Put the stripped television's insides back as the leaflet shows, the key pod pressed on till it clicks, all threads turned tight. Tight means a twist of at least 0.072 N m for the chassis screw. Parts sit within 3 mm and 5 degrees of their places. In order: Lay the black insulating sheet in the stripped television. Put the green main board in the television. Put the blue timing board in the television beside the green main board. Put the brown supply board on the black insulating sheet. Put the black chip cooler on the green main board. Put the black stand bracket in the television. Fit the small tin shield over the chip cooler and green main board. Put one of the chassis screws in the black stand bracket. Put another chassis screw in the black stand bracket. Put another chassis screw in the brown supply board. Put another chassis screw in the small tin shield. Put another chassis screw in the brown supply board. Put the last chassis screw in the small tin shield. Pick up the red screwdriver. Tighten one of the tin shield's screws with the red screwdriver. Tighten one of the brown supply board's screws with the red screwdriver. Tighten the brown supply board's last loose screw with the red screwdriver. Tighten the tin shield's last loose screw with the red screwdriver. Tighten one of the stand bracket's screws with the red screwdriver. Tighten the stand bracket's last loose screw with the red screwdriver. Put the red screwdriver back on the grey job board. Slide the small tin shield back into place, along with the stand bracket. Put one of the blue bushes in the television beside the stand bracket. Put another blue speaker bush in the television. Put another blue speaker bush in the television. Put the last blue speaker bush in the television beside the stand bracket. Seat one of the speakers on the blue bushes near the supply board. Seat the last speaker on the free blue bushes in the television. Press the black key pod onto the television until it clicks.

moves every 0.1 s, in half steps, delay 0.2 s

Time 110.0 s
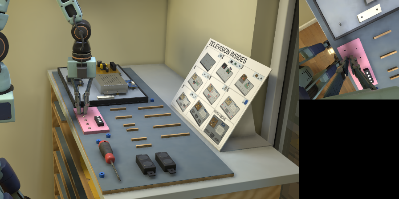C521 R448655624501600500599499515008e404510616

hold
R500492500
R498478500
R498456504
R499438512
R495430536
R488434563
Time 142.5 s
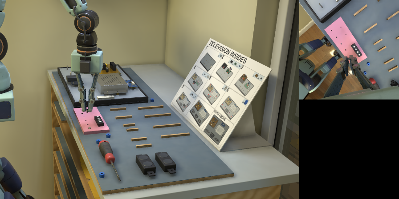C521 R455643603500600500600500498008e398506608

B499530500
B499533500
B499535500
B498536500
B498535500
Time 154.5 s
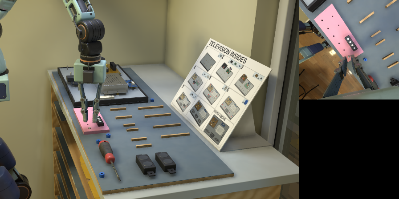C521 R459649591500600500600500498017e412519634

R500526498
R498514500
R500504500
R500504500500502498491
hold
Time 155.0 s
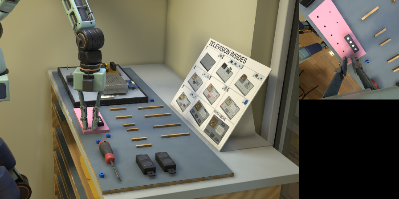C521 R459655591500600500600500498017e415521633

R500504500500500500500
hold
R502502500500500500497
hold
hold
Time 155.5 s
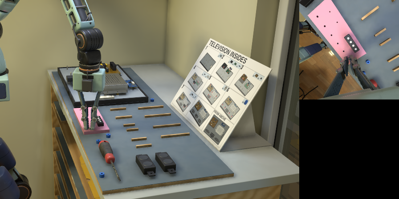C521 R459655591501600500600499497008e415521632

hold
R500492502
R500480502
R502460500
R502442504500498500500
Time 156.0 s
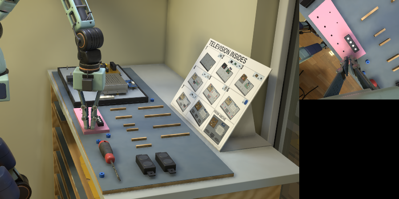C521 R459652591501600500600499497008e413520633

R506430522500494500500
R509426541500490500500
R517444567500488502500e462478535
R522468587500488502500e477488538
R525486600500488502500
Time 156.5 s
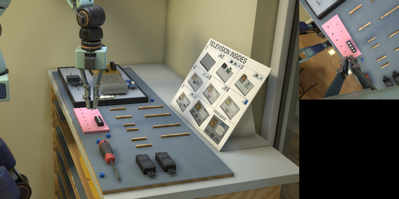C521 R461636600501600500600499503008e402513639

R523496603502488502500
R523500603502486500500
R525502602500486500500
R525500604500488500500
R525500604502488500500
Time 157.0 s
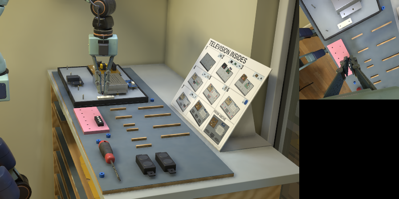C521 R468634628500600500599500516008e399512647

R525500602502488500500
R525502602502486500500e511514539
R525508598502486500500
R523514595502488500500
R517530571502492500500
